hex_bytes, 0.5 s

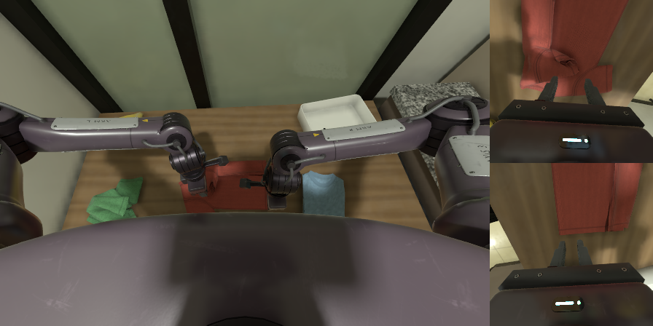R 86 631 184, 0 100 9, -3 -9 99, 22. L -144 642 224, 0 100 0, 20 0 -98, 53. Base. Head 0 64. Camera 725, 0 90 43, 100 0 0

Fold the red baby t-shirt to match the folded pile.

81F7A98F88E28047FFCC6758B8C7F97FA7EE55DCDD800800800800800
